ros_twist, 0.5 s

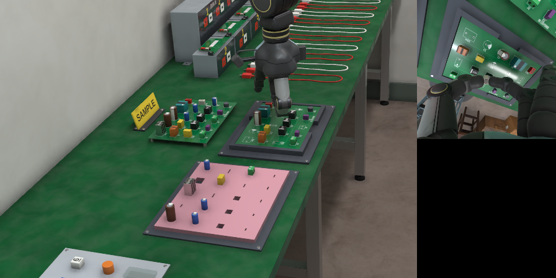R 576 17 52, 2 -4 -100, 60 -80 4, 7, tips 0 -17 158, 30 118 163, 0 14 160, -30 113 165. Camera -110 1329 736, 50 -74 -45, -85 -52 -9

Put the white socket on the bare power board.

twist: {linear: {x: 0.068, y: -0.178, z: -0.028}, angular: {x: 0.01, y: 0.00, z: -0.78}}
gripper: {position: 0.004}
thumb: {thumb_x: 0.000, thumb_y: 0.000, thumb_z: 0.000}
index: {index_x: 0.000, index_y: 0.000, index_z: 0.000}
middle: {middle_x: 0.000, middle_y: 0.000, middle_z: 0.000}
ring: {ring_x: 0.000, ring_y: 0.000, ring_z: 0.000}
